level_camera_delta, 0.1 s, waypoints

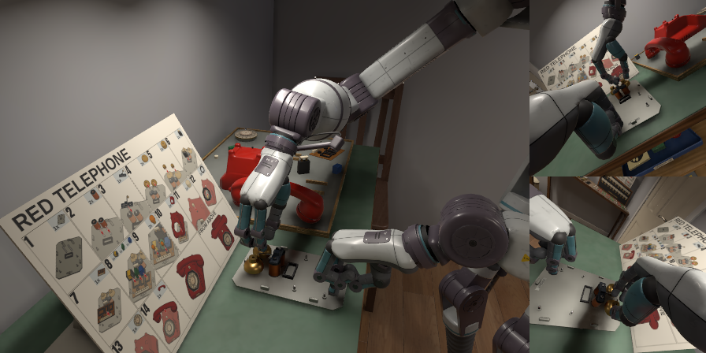R 2 443 627, -4 100 -2, -59 -4 -81, 19, tips 21 38 153, 33 77 154, 9 77 154. L 133 479 519, -25 96 10, 91 27 -31, 0, tips 30 -54 100, 25 -62 154, 8 -54 93. Base. Camera 503, 0 44 90, 100 -1 0

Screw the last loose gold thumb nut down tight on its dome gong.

R497499502499423497499t499499500i500500500m500500500 L500507499499500499500t500500501i499493501m500500500 B500500500
